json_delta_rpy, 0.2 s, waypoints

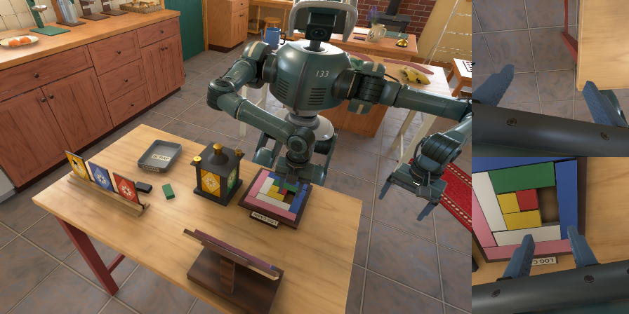R 423 88 880, 0 1 -100, -10 99 1, 46. L 378 400 940, 0 0 -100, -30 -95 0, 96. Base. Camera 1029 168 1510, -69 -32 -64, -44 90 3

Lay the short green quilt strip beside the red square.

{"right": {"position": {"x": 38.3, "y": -33.5, "z": 17.8}, "rotation": {"roll": 0.0, "pitch": -0.1, "yaw": 5.0}}, "left": {"position": {"x": -0.1, "y": -0.2, "z": 0.3}}, "base": {"forward": 0.0, "left": -0.3, "turn_left": 0.0}}
